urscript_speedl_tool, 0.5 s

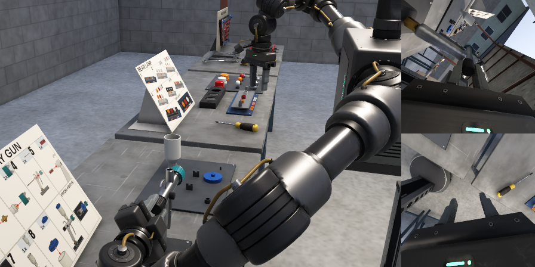R 211 378 1464, 0 100 0, -54 0 84, 52. L -83 467 780, 21 0 98, -44 -89 9, 26. Base. Camera 624, 1 36 93, 100 -2 0

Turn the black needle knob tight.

speedl(in_tool([0.000, 0.000, 0.000, 0.00, 0.00, 0.00]), a=5) # right
rq_move(134) # right
speedl(in_tool([0.001, 0.001, 0.000, 0.02, 0.00, -0.43]), a=5) # left
rq_move(166) # left
set_base([0.000, 0.000, 0.000])
